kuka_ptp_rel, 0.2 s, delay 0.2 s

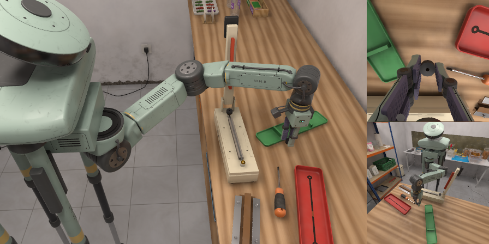R joints -46 103 83 72 -100 -100 -30, 825 92 95, 1 0 -100, 4 -100 0, 22. Torso joints 602. Base. Camera 438 -662 889, 2 73 -68, 100 -4 -1

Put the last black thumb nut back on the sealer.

PTP_REL {A1 -4.21, A2 2.01, A3 -3.27, A4 9.79, A5 -4.27, A6 -0.34, A7 -6.80}
GRIP(12.6)
SET_torso({t1 -0.9})
